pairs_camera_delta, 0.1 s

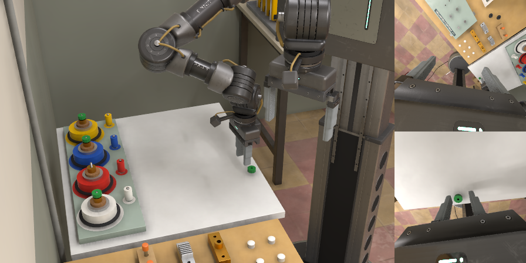R 136 73 1689, 2 84 54, -36 -50 79, 40. L 188 -15 1067, 3 84 54, -80 -31 51, 110. Base. Camera 1041, -3 -84 -54

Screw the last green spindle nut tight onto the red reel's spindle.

R: position x=+21 y=+9 z=+4 rotation rx=-0.1 ry=-6.5 rz=-4.2 | L: position x=+0 y=+0 z=+0 | base forward=+0 left=+0 turn_left=+0.0
